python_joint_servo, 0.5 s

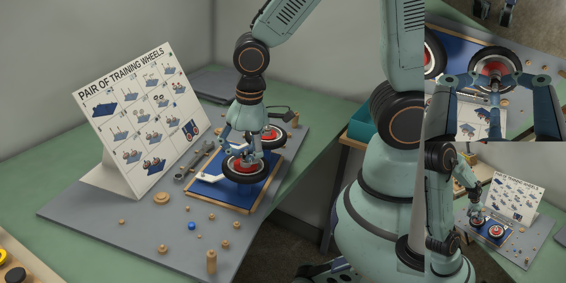R joints -15 -1 138 -4 35 -58, 273 77 135, 0 0 -100, 23 97 0, 22, tips 0 -19 132, 17 9 133, -17 9 133. Torso joints 240. Base. Camera 35 789 644, 35 -77 -53, -91 -42 0
arm.servo_j([-0.263, -0.024, 2.404, -0.070, 0.603, -1.018])
arm.gripper.move(0.022)
arm.move_thumb(0.000, -0.019, 0.132)
arm.move_index(0.017, 0.009, 0.133)
arm.move_middle(-0.017, 0.009, 0.133)
torso.move(0.240)
base.move(0.000, 0.000, 0.000)

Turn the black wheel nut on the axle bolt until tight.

arm.servo_j([-0.266, -0.025, 2.405, -0.077, 0.601, -2.093])
arm.gripper.move(0.012)
arm.move_thumb(0.000, -0.014, 0.132)
arm.move_index(0.012, 0.006, 0.133)
arm.move_middle(-0.013, 0.007, 0.133)
